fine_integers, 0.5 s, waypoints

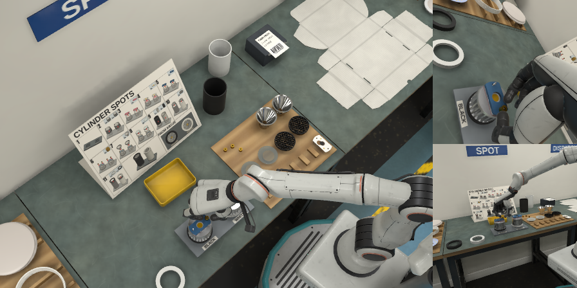R 502 298 91, 0 -1 -100, 78 63 -1, 7, tips 25 46 155, 25 87 157, 9 61 105, -14 57 94, -31 55 84. Base. Camera 214 678 1566, 26 -36 -89, -76 -65 4
50157,29753,9086,13492,28363,-155,726,2451,4574,15467,2524,8732,15662,852,6127,10478,-1392,5730,9354,-3061,5524,8432,0,0,0

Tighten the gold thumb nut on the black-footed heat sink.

50308,29884,9086,6325,30792,-103,720,2458,4651,15468,2519,8621,15642,934,6143,10383,-1401,5784,9344,-3034,5517,8433,-3,-28,0
